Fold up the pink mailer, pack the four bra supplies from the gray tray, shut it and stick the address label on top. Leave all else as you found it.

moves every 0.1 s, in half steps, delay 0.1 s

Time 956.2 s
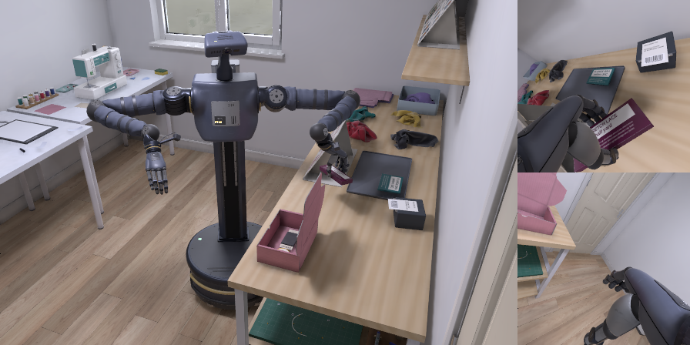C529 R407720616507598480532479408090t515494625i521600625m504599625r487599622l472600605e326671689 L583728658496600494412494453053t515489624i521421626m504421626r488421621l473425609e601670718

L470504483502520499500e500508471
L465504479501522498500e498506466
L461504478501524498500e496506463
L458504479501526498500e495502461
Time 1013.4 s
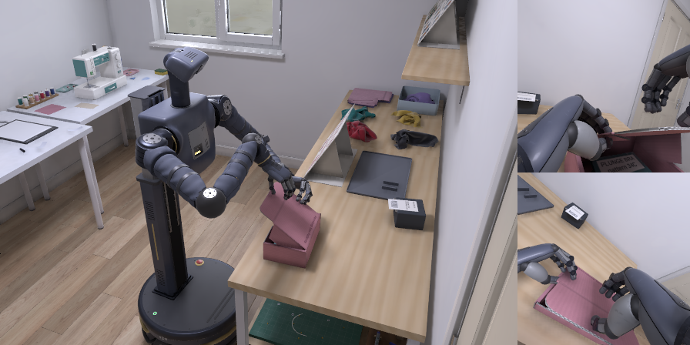C529 R522715597502600500595498470039t515520624i521574625m504574625r488575622l473577609e467683530 L540731610496537407415548523002t511469624i522457621m501446627r488441622l472451609e492727734

R479526506491500477500 Lt509463483i498506497
R481528506490500471500
R480532504489500467500
R484532503489500467500t499497501e492524502
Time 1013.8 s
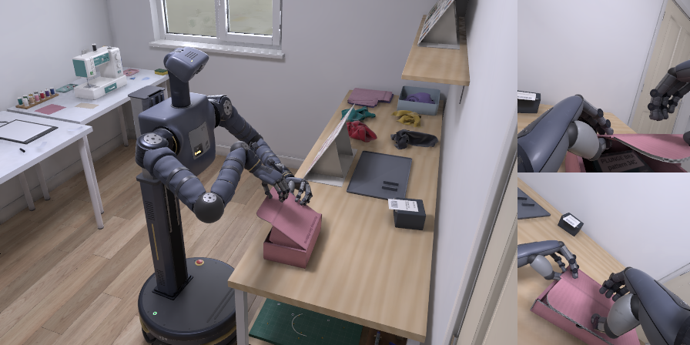C529 R519719598520598494593479471038t516522624i521574625m504574625r488575622l473577609e466687530 L541732610496537407415548523002t511469624i522458621m504446627r488439622l472451609e492727734

R490534502489500467500t498496501e495522503 Lt511462482i497504497r500509496
R498536498489500465500t498495501e493526505
R504534497489500465500t498495501e493528507
R507532496489502467500e498526509
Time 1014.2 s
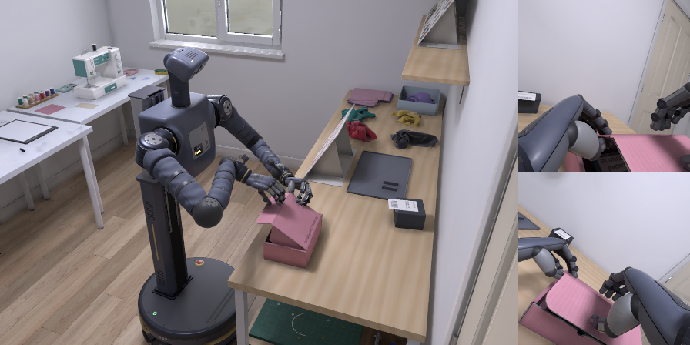C529 R518725598544589487585454474038t516521624i521574625m504574625r488575622l473577609e465692531 L541732610496537407415548523002t510469624i519456621m504446627r487439622l472451609e492727734

R511528496489502465500t497495500e498526509 Lt513463483
R515526495489500465500t497496500e498522511
R521524494491500475500
R527522495494500489500
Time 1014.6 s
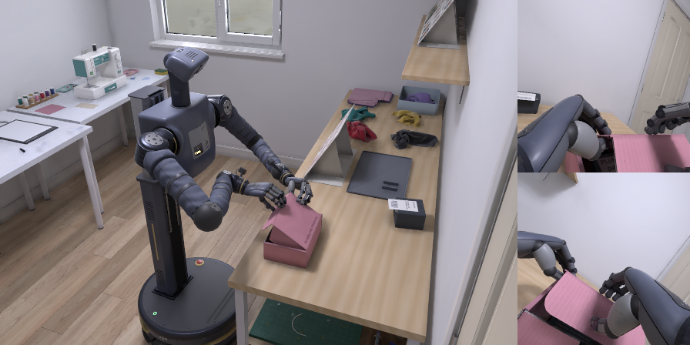C529 R521729598564575481571433477041t515518624i521574625m504575625r488575622l473577609e464697533 L541732610496537407415548523003t511469624i519456621m504446627r487439622l472451609e492727734

R524516495497500495500 Li501506498m501518490r501508497
Rt500499500
hold
Rt501500501
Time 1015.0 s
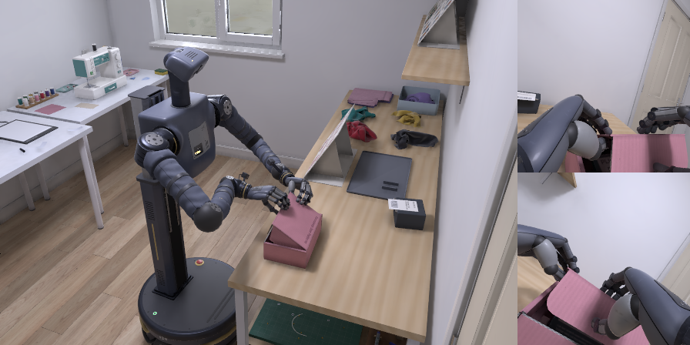C529 R524731597567572480569430479043t513517624i521575625m504575625r488575622l473577609e464698534 L541732610496537407415548523002t511468624i520456622m506447627r488439622l472451609e492727734

R504504497t502503500i500499500m500499500r500495500l500495500 Lt513463482i499507496m500518489
R505510497497502496500t503508499i500497500m500498499 L496504499499500496500
R507520496496504491500t503509498 L492510502496500491500
R504524499495502487500t502507499r500498499 L492514502496500489500
R498524500496500489500m500498500l500499500 L493516504496498489500t515463482i502506497
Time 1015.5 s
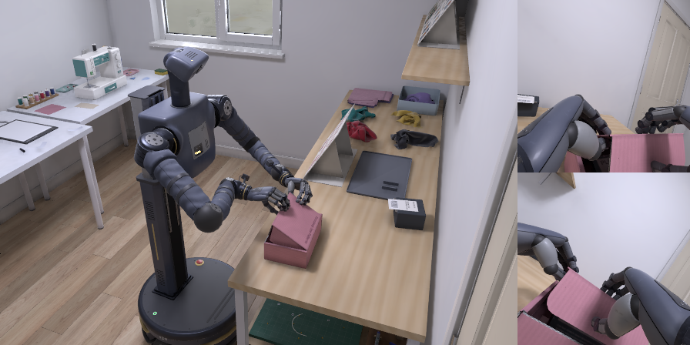C529 R524734597569568477565427479039t513519624i521573625m504574625r487572622l473572609e464701535 L540733610498535406418553522002t510468624i518455622m504447627r487440622l472451609e484733730

R498524500498500488500t502504500e487530507 L492516502496498489500
R498524500498500488500t502503500i500499500m500499501r500499500e483536507 L493518504498500488500
R498526500496500491500t502502500m500499500r501500500e483534507 L493518504498500488500e439534459
R498524500496502491500e484530509 L495518503496498489500t516463482i499507496e438530453
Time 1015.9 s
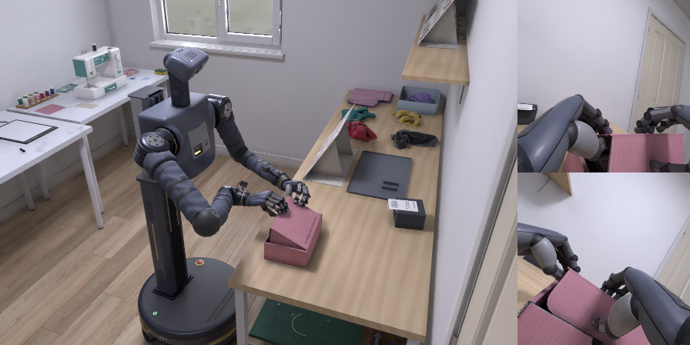C529 R523737597575562476559422481040t513519624i521574625m504574625r487572621l473571609e462706536 L539735611501532405424562520002t511468624i521456622m503446627r487440622l472451609e473740725

R500518500t502502500e489520506 L496514503497498495500e462516471
R504510499500500498500t502501500i500499500r499500500
Rm500499500
hold
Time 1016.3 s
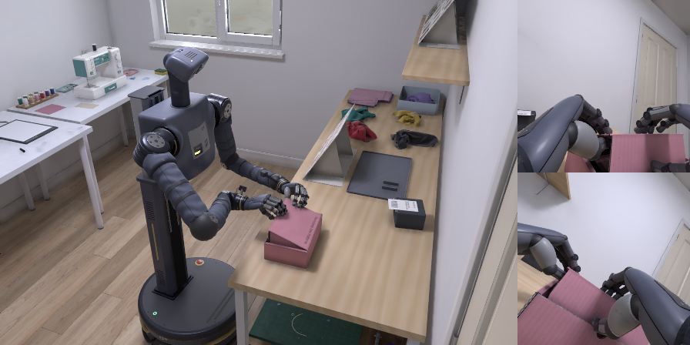C529 R522740598577558475555419482041t513518624i521574625m504574625r488573622l473571609e460710537 L538737611504529404429568518002t511468624i521456621m504446627r488440622l472451609e464745717

Lt515467486i499505498m501514492r500506498
Ri500499500 Lt507486496i500502499m501507496r500503499
Rt502502500 Lt500501500i500499500m501500500r500499500
Lt501502500i501498500m502499500r501498500l500498500
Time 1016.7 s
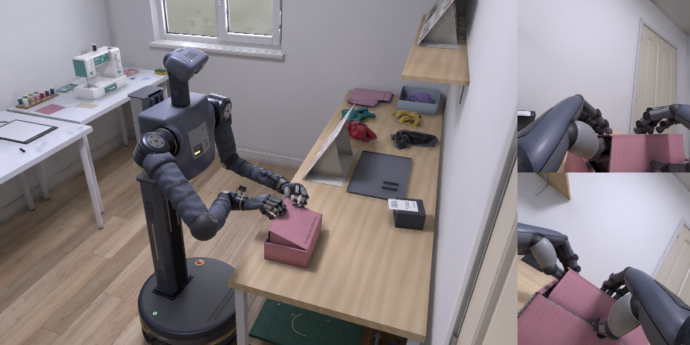C529 R522740598577558475555419482041t513518624i521574626m504574625r487574622l473571609e460710537 L538737611504529404429568518003t510469624i521455622m502445627r487439622l472451609e464745717

Lt500503500i500497500m500497500r500497500l500496500
Lt501503499i500496500m500496499r500496500l499495500
Rt502501500 Lt503503500i501489502m500492499r500494500l500487500
L502500500500500500500t506501500i500487503m501491499r500494499
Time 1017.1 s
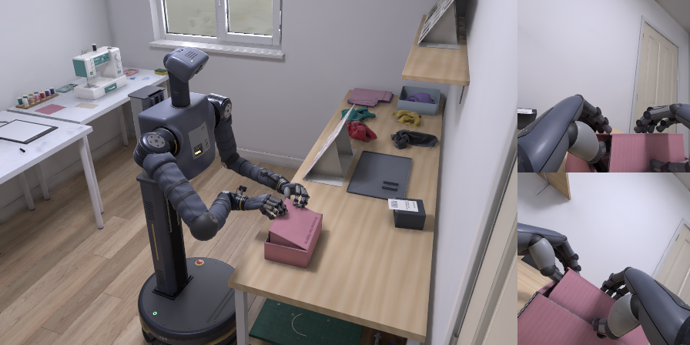C529 R522740598577558475556419482040t513519624i521574626m504574625r487574622l473571609e460710537 L538738612504530405428567518012t509474624i521451622m503441626r487435622l472446609e464745718

Ri500499500 Lt507498500m501495499r500497500
Lt507496500i500494501m501500499r500502500l500496500
L500498500t506495500i500497501r500505500
L505498513t506495500m500502500r500505500
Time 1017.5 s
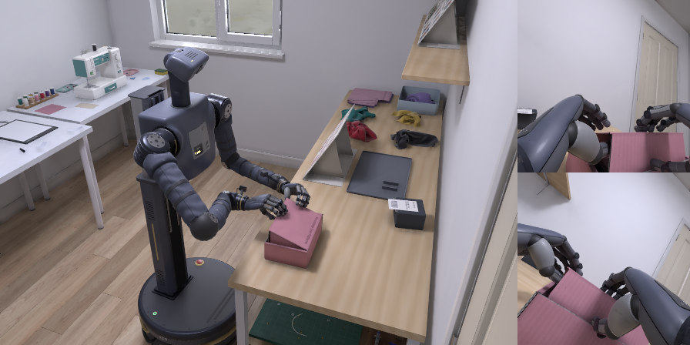C529 R523740598577558475555419482041t514519624i521575626m504575625r487574622l473571609e460710537 L538738612504530405428567518022t514474624i521438625m504436625r488433622l472435609e464745718

Rt501501500 L511498533t505495500
L513498544t501494499i500501500r500505500l500505500
L515498546t499489497i500504498m500501499r500506500
Rt501502500 L515498544t497497500i499500500m499500500r500500499l500499500
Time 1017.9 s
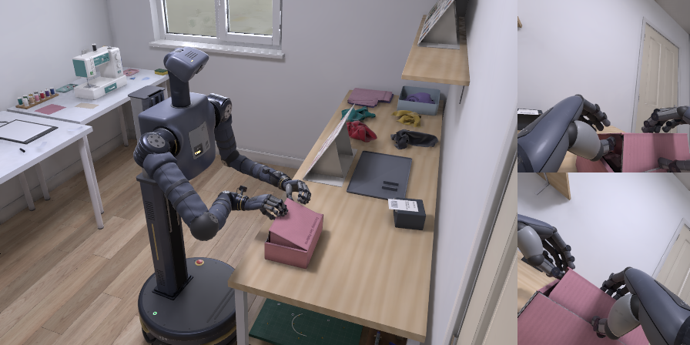C529 R523740598577558475556419482041t514519624i521575626m504575626r487574622l473571609e460710537 L541737620504530405428567518015t517468624i521439625m504437625r488439622l472439609e464743723

L514500542i500499500m500500501r500498500
L510500529m500499501
Rt501501500 Li500499500
hold
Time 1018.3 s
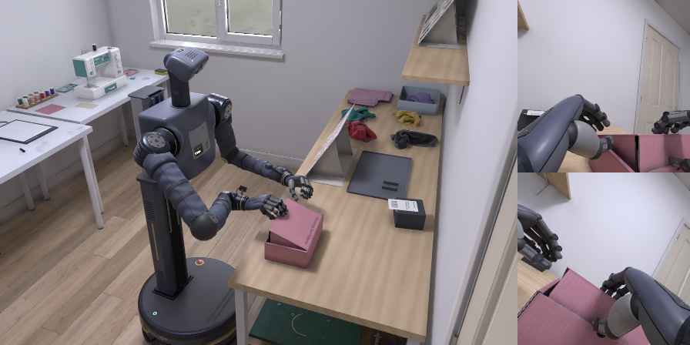C529 R523740598577558475556419482041t514519624i521575626m504575626r487574622l473571609e460710537 L543737626504530405428567518016t515469625i521438625m504437626r487437622l472435609e463741726

hold
L500500500
hold
R500502498501500504500 L499494515500496500500t500506500i500494501m500494500r500494500l500494500
R498498500505500517500t501498501i500501500m500501500r500502500l500504500e484506491 L496478550499490496500t500507500r500493500l500493500e464490524
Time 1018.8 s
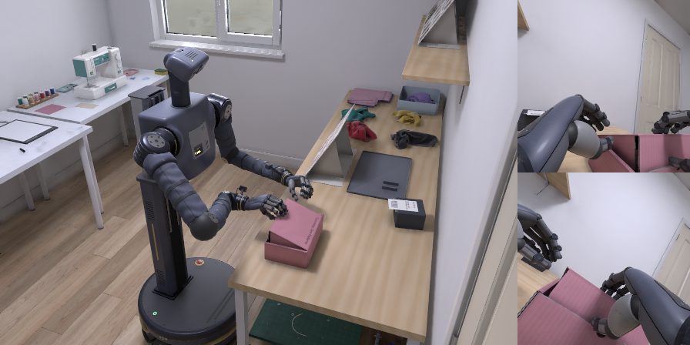C529 R523740598577558475556419482041t514519624i521575626m504575626r487574622l473571609e460710537 L543737626504530405428567518017t515469625i521437625m504437626r487437622l472435609e463741726

R494498501508500529500t501495501i500504500m500504500r500505500l500509500 L500466573503482493500i500494500e454484534
R488500500511500535500t501494501i500505500m500505500r500507500l500511500e485500485 L521468565509476492500
R487504498512500538500t500496500e489496486 L545480542512472489500
R489510496512500538500i499501499m500501499e496490489 L562492514518472488500
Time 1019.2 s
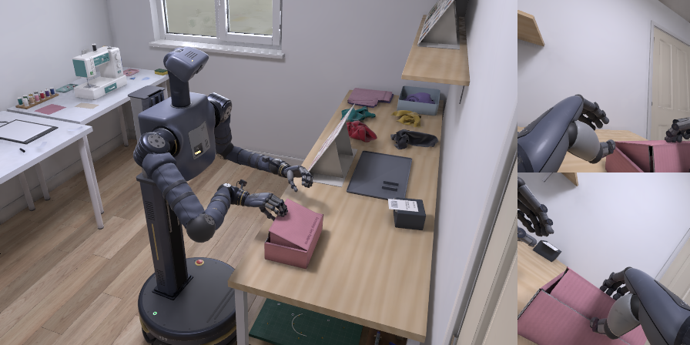C529 R521740598565573479570432477050t515515625i521580626m504580626r487579622l473579609e457710535 L545731639517532407429569511029t515476625i521431625m504431626r487430622l472428609e457738732

R493510495511500535500 L571498496520472490500
R493512497511500533500 L573502489520474490500
R493514497509500527500i500499500m499499500 L573502489520474490500
R495516495506500519500m499498500 L573502489522472489500
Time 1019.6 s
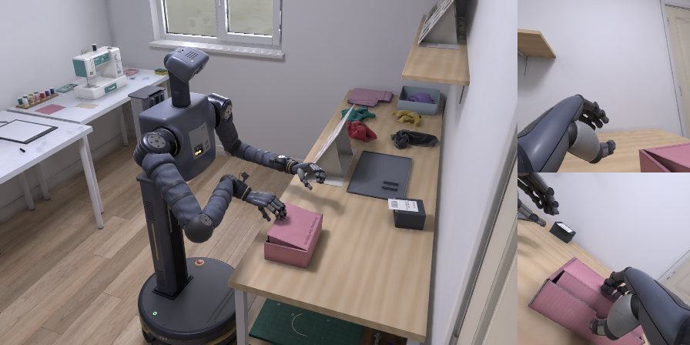C529 R518743598540591487586458472053t515514625i521582625m504583625r487581622l473583609e456708532 L563731640541544420433574507030t515476625i521430625m504431626r487430622l472428609e473734736

R495516495505500513500m499497500 L574504491523472491500
R497516496 L574504491523472491500
R497516496m500497500 L573502489522472489500e566488471
R497514495m500497500 L573502487520474490500e557496458
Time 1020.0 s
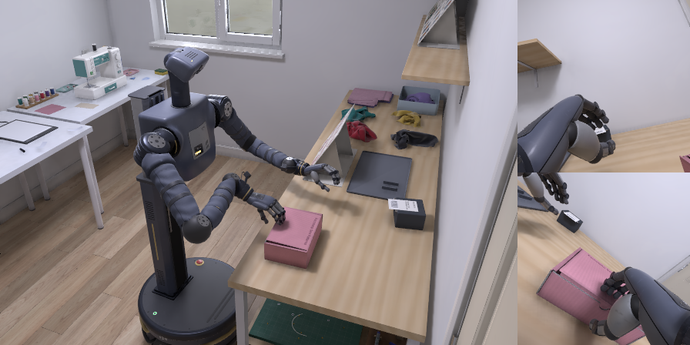C529 R517746597533594490589466471052t515514625i521581625m503582625r487581622l473583609e455708531 L578732639557551436437578506030t515476625i521430625m504431626r487430622l472428609e487729735

R499512494 L573504487520474490500e549502447
R499510494 L573504487522474489500
L575504487522472489500
R499506496 L577508487521472492500
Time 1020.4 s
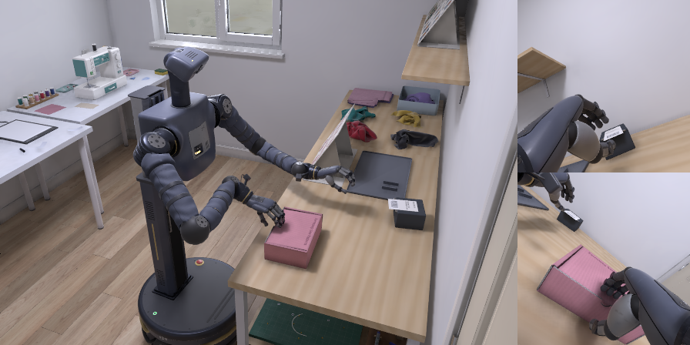C529 R516748596534594490589465472052t515514625i521581625m504580625r487581622l473583609e453709531 L595733637573554458443582507030t515476625i521430625m504431626r487430622l472428609e498729724

R501492494501500504500m500498501 L580514484519474492500
R507458482500496508500e506462478 L585526485517478493500e539496419
R515434473500488510500m501500500e501440463 L585542485513484493500e541488418
R518448466500478510500m500501500e480440453 L581554486e538480423
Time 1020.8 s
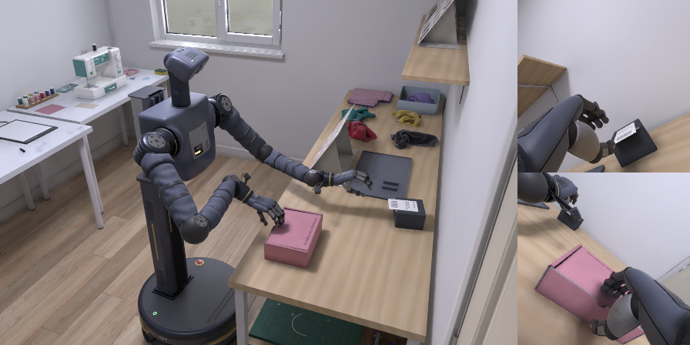C529 R517745594531595490591467473051t515514625i521581625m504579626r487581622l473583609e454705529 L613736635582554481446584508030t515476625i521430625m504431626r487430622l472428609e506730706

R517468462500474508500m500502500e466446452 L561552488502498500500
R517478462499472506500 L529530494
R515484462499472506500
R515484462498472509500
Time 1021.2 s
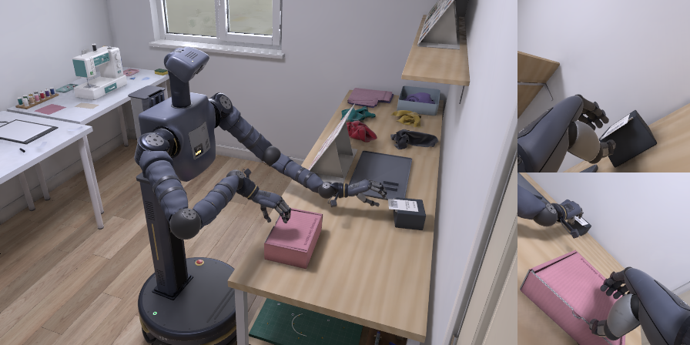C529 R520736587526596495596474490052t515514625i521581625m504580626r487581622l473583609e448693519 L627746632584553486448585509030t515476625i521430625m504431626r487430622l472428609e513726693

R517484462498472509500
R517484462499472506500
R517486462499472506500
R517486462499472506500 L500500500
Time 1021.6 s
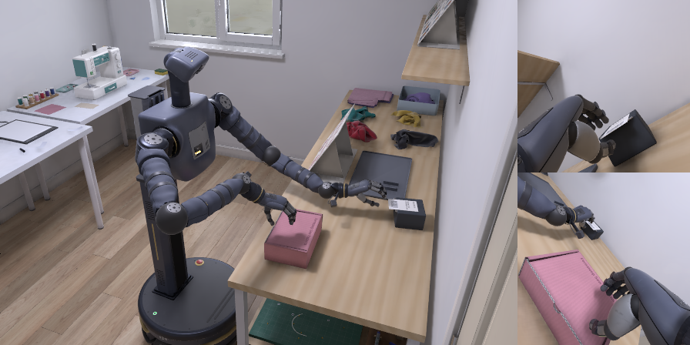C529 R524733577520598499597480515052t515514625i521581625m504580626r487581622l473583609e439681511 L626746633583553486447585509030t515476625i521430625m504431626r487430622l472428609e513726693

R517484462497472507500
R515484462497472507500e490454492
R517484462500472508500
R517486462500472508500
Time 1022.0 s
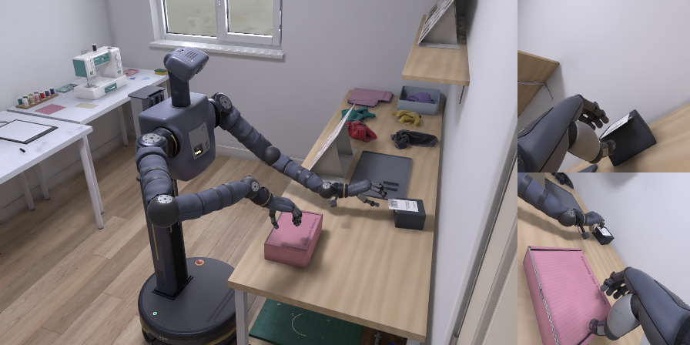C529 R528729569515599501592485535052t515514625i521581625m504580626r487581622l473583609e436672509 L626746633583553486447585509030t515476625i521430625m504431626r487430622l472428609e513726693

R517486462497472507500
R517484462497472507500
R517484464497472507500
R515486464497472507500
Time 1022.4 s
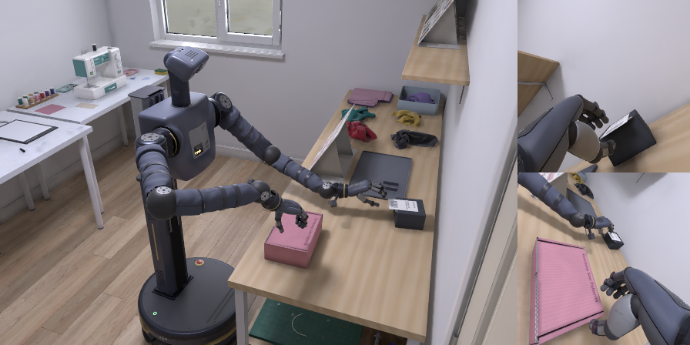C529 R531726560509600502584491554052t515514625i521581625m504580626r487581622l473583609e438668510 L626746633583553486447585509030t515476625i521430625m504431626r487430622l472428609e513726693

R515486464500470508500
R515486464500470508500
R515486471499476506500
R507492484498488502500
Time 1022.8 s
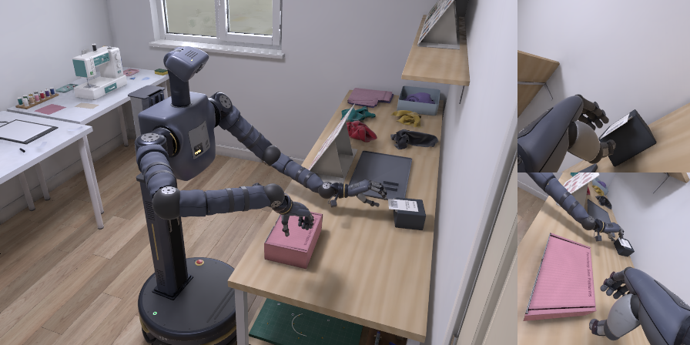C529 R535723552503600503570496571052t515514625i521581625m504580626r487581622l473583609e443670512 L626746633583553486447585509030t515476625i521430625m504431626r487430622l472428609e513726693

R501498496498496500500
R498500500
hold
hold
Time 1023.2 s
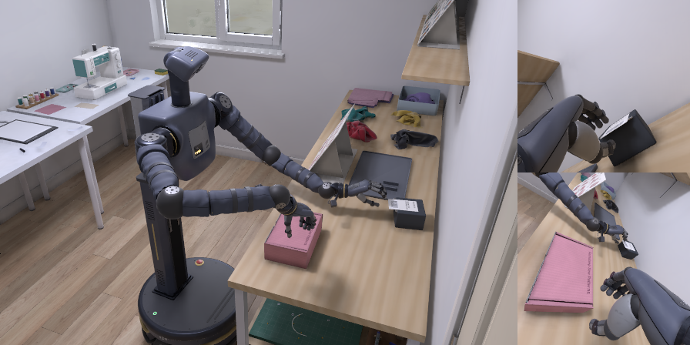C529 R535722551502600503568497573052t515514625i521581625m504580626r487581622l473583609e443670512 L626746633583553486447585509030t515476625i521430625m504431626r487430622l472428609e513726693

hold
R498500498 L502500500
hold
L500500500
hold
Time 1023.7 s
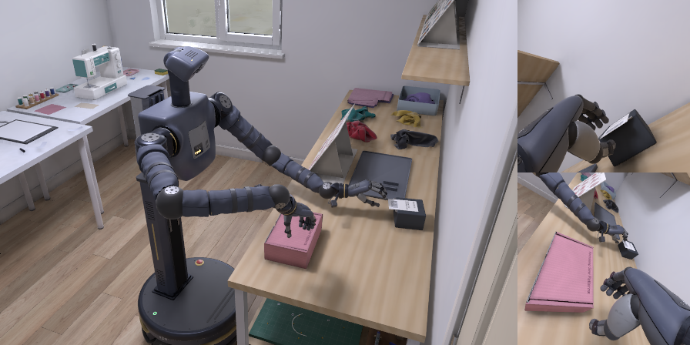C529 R535722551502600502568497573052t515514625i521581625m504580626r487581622l473583609e443670512 L627746633583553486447585509030t515476625i521430625m504431626r487430622l472428609e513726692

hold
L520506496
L539512492
L547508489
L543506491
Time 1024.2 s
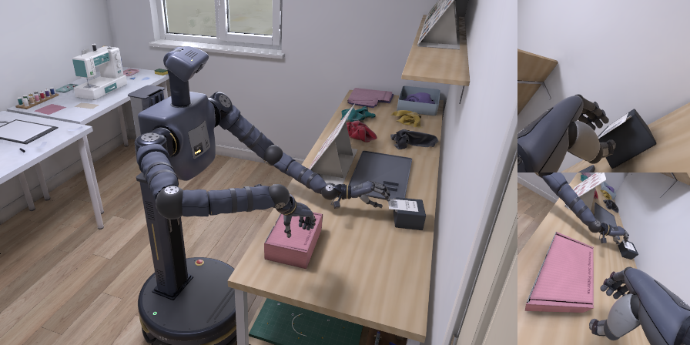C529 R535722551502600502568497573052t515514625i521581625m504580626r487581622l473583609e443670512 L632748632583553486448585509030t515476625i521430625m504431626r487430622l472428609e518720685

L528500496
hold
hold
hold
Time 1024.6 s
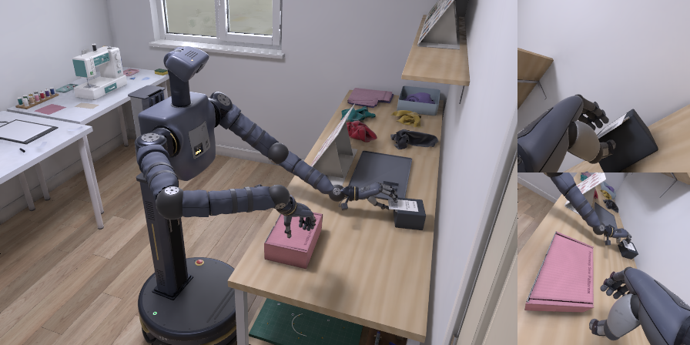C529 R535722551502600502568497573052t515514625i521581625m504580626r487581622l473583609e443670512 L637748631583553486448585509030t515476625i521430625m504431626r487430622l472428609e521716680

Rt500504500i500496501m500495500r500496500l500495500 Lt500494500i500504500m500505500r500505500l500504500
Rt500512500i500488501m500487500r500488500l500488500 Li500505500m500506500l500505500
Ri500488500r500488500l500488500 Lt500494500i500505500m500506500r500506500l500505500
Rt500511499i500486499m500487499r501488500l500488500 Lt500495500i500505500m500506500r500506500l500505500
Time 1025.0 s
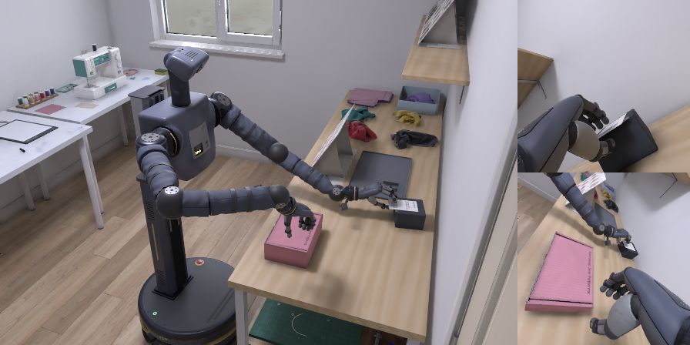C529 R535722551502600502568497573037t515520625i521573626m504572626r487574622l473574609e443670512 L637748631583553486447585509021t515471625i521434625m504436626r487434622l472432609e521716680

Rt500504499i500492499m500494499r501494500l500495500 Lt500495500i500505500m500506500r500506500l500505500
Rt500504500i500495500m500495500r500494500l500495500 Lt500495500i500505500m500506500r500506500l500505500
Ri500498500 Lt500495500i500505500m500506500r500506500l500505500
Rt500503500l500498500 Lt500495500i500505500m500506500r500506500l500505500
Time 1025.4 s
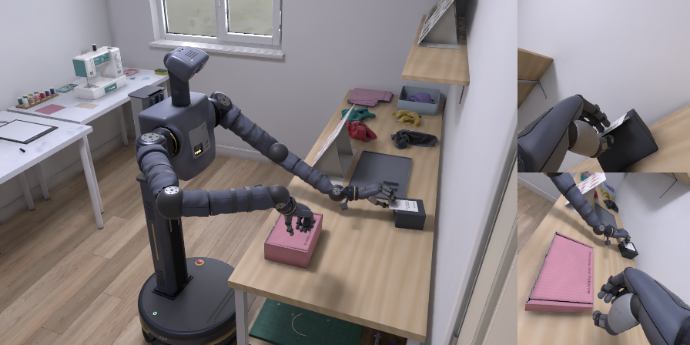C529 R535722551502600502568497573021t515527624i521563625m504564625r488565622l473567609e443670512 L637748631583553486447585509010t515466625i521439625m504442626r487441622l472437609e521716680

Ri500498500 Lt500495500i500505500m500506499r500506500l500506500
Rt501506498i500496499m500498499 Lt500494500i500506500m500501499r500505500l500506500
Rt500502500i500499500m500500499 Li500506499l500505500
Ri500501500m500501500 Lt501493498i500502499m500505498r500502499l500506500
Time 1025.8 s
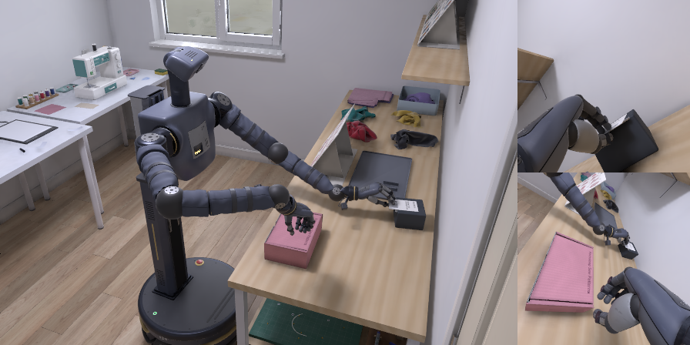C529 R535722551502600502568497573015t515531624i521561625m504562625r487563622l473565609e443670512 L637748631584553486448585509003t515463625i521445626m504445627r487447622l472444609e521716680

Lt501489496i500503498m500506498r500503499
Lt502485494i500506497m500506498
Ri500501500 Lt502487495r501503499
R502500502 L500506500t501489496i499506498m501506498r501505498
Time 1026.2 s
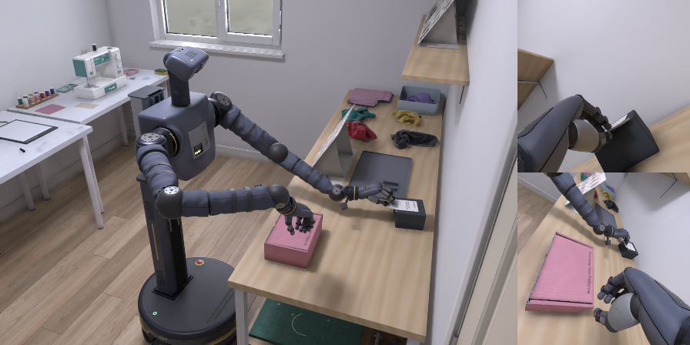C529 R535722551502600502568497573015t515532624i521562625m504563625r487563622l473565609e443670512 L637747631584553486448585509000t515459624i521446625m503445626r487448623l472450609e521716680

Lt501490497
R502500500
R502500500
hold
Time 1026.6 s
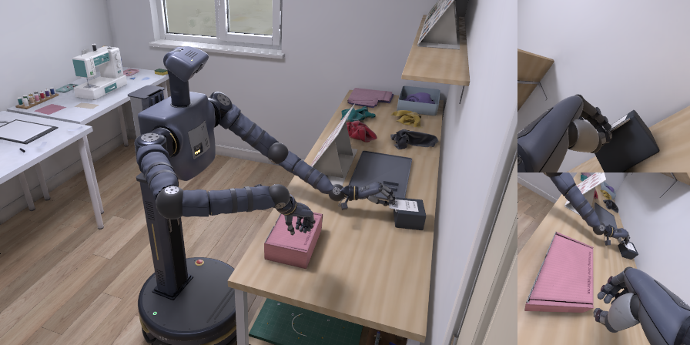C529 R535722551502600502568497573016t515532624i521562625m504563625r487563622l473565609e443670512 L637747631584553486448585509000t515459624i521446625m504446626r487448622l472450609e521716680

hold
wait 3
L500504500
L500494500
L500484500
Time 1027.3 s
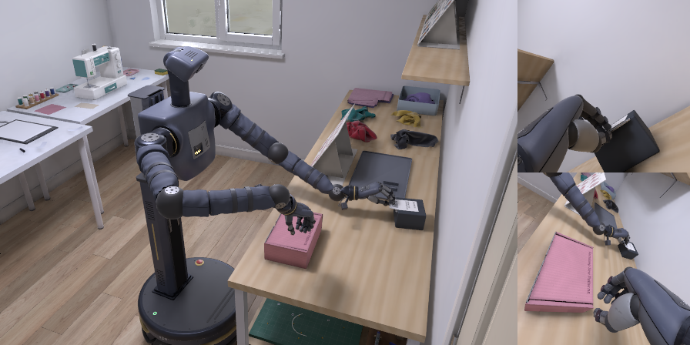C529 R535722551502600502568497573016t515532624i521562625m504563625r487563622l473565609e443670512 L637746631584553486448585509000t515459624i520447625m504446626r487448622l472450609e521716681

L500476500
L498466500
L492440502
L488414502
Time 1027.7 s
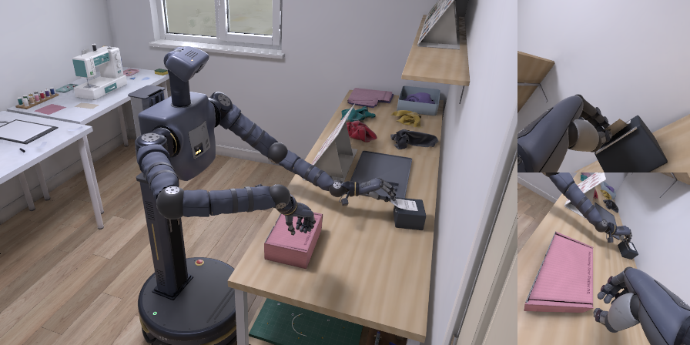C529 R535722551502600503568497573016t515532624i521562625m504563625r487563622l473565609e443670512 L636738630583553486447585509000t515458624i520447625m504447626r488452621l472450609e519719686

L481406498500504498500
L469412488500506498500
L452432475500510498500e494510540
Re500494500 L435456462499516496500e492512540
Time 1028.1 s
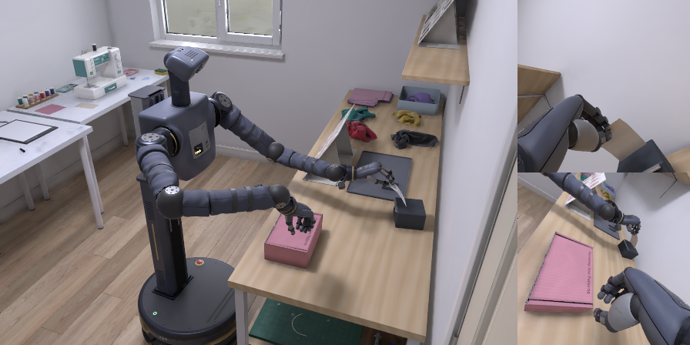C529 R535722551502600502568497573016t515532624i521562625m504563625r487563622l473565609e443670512 L629720628583552482449585511000t515458624i520447625m504447626r488452621l472450609e518721694

L426476454499520496500
L421490451499522496500
L420496449497522496500
L422500448497520496500
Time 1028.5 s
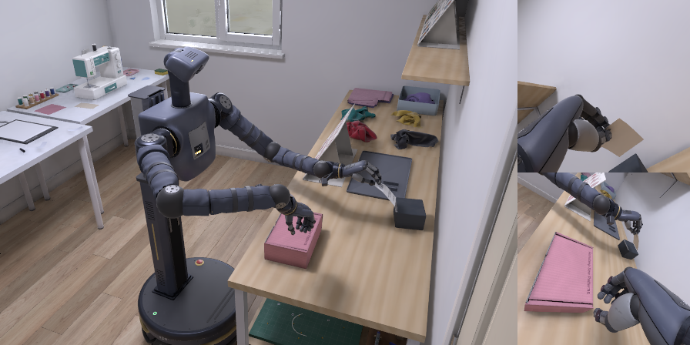C529 R535722551502600502568497573016t515532624i521562625m504563625r487563622l473565609e443669512 L612716617581550468453587518000t515458624i520447625m504447626r488452621l472450609e513725700

L420500449499518496500e480518510
L419502453499516496500e479518508
L416502458497512496500e474522501
L413504460497506496500e468526494
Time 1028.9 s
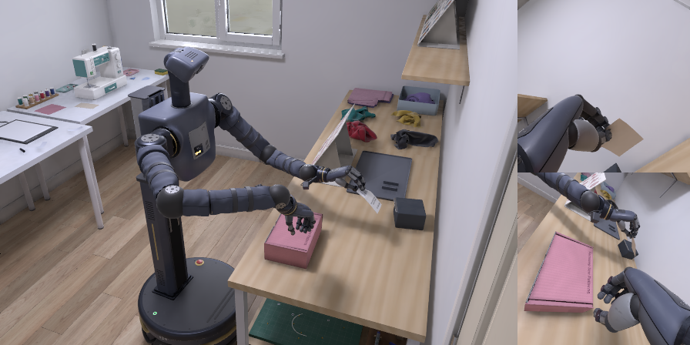C529 R535722551502600503568497573016t515532624i521562625m504563625r487563622l473565609e443669512 L596716607578548459458588522000t515458624i520447625m504447626r488452621l472450609e510729701

L411506463499500496500
L409508465499498496500
L408508469500494498500
L407510474500492498500e452532475
